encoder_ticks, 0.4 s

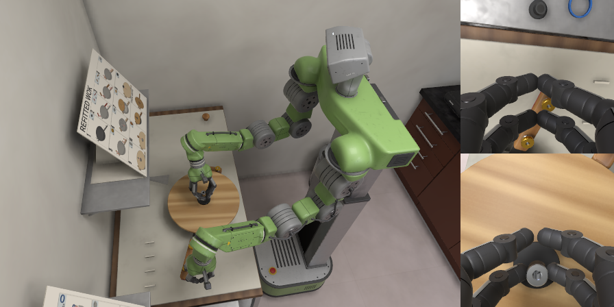R joints -14 -3 80 35 81 -143 64, 503 12 172, -10 38 -92, 97 26 1, 2, tips 18 -10 144, 18 8 144, -18 15 146, -18 -16 146. L joints 18 4 77 39 60 -145 -133, 561 345 205, 15 1 -99, 98 10 15, 0, tips 18 6 146, 18 -7 146, -18 -6 146, -18 7 146. Torso joints 727. Base. Camera 539 723 1327, -12 -62 -78, -99 16 2
1886,2011,2960,2449,2965,426,2778,2,18,-10,144,18,8,144,-18,15,146,-18,-16,146,2253,2088,2928,2492,2733,393,529,0,18,6,146,18,-7,146,-18,-6,146,-18,7,146,727,0,0,2048

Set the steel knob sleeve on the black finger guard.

1886,2005,2929,2471,2941,456,2749,0,18,-5,142,18,1,140,-18,0,140,-18,-1,140,2253,2089,2928,2492,2733,393,529,0,18,3,145,18,-3,144,-18,-3,144,-18,4,144,727,0,0,2048
